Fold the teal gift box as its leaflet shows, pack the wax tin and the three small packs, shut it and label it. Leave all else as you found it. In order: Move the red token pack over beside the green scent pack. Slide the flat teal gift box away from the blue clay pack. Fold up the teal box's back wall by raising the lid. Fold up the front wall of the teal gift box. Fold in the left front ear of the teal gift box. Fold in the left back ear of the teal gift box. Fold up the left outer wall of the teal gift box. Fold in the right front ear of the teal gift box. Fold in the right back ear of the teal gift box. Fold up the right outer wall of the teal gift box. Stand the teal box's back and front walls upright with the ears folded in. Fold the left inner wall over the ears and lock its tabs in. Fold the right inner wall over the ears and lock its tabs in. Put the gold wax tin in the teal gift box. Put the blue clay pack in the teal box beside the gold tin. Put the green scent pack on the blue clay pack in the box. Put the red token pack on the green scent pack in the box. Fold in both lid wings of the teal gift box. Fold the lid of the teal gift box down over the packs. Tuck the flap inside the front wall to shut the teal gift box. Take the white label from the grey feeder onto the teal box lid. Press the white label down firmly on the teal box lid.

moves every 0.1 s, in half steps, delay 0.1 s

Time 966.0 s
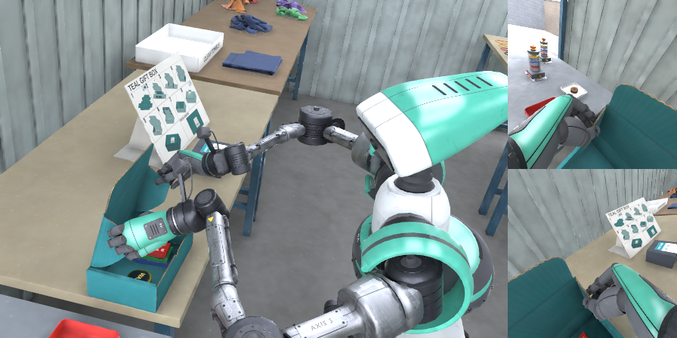C531 R464678521424561476469499595000t519537624i523555627m504550625r488545620l472549609e562652573 L451678464442561554569501573002t517457624i521437627m504442626r488448620l472448609e520662376

R529540467495488506500t499519493i497483494 L540544515508510502500t501482492i499519494e514516480
R527542466497488505500 L538550514506510501500e515522483
R524544469497490505500t496519493 L532552511506510501500
R522550477496492505500m500495497 L529552509508510502500m501507497
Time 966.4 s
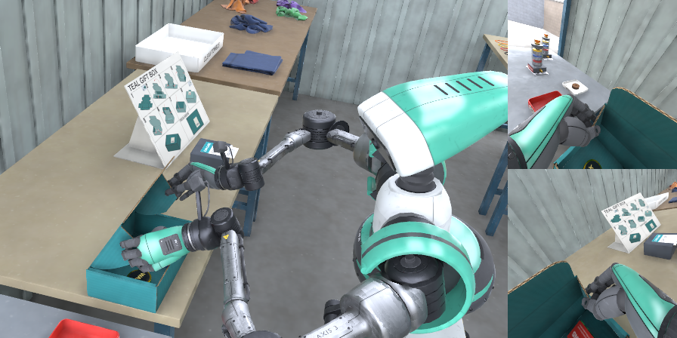C531 R470683519421556474468499595002t520536625i523557627m505550625r488545620l472549609e565655575 L457683463440556557569501572003t518456624i521435628m503442626r488448620l472448609e523664373

R518554482496492505500 L524554509506510501500t500483493
R515556483496490505500e519544502 L522554510506508501500
R510544485m500497498e517542502 L517544510504508500500
R506526487 L511526510
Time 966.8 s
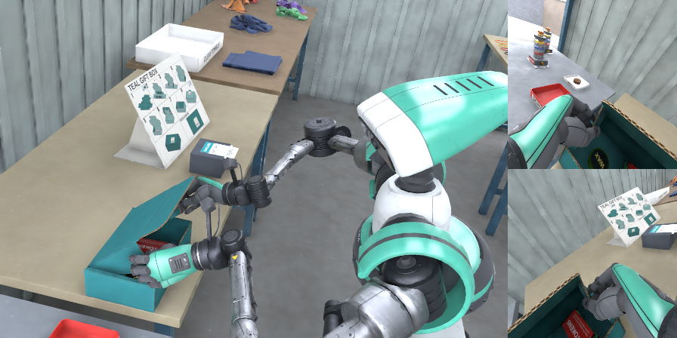C531 R474692517419551472467499594002t518536625i522557627m504548624r488545620l472549609e568661575 L462692463438551559570501572004t517457624i521435628m503443626r488448620l472448609e526669370

R499510488499494497500 L504510511502508496500
Lm501504498
R498506490499494497500t500520493m500499500
Rt500517494i498484495 L502506510t501484494i500518495
R496508489t500507498i499493498 L501506507t500493498i500507499m500502500
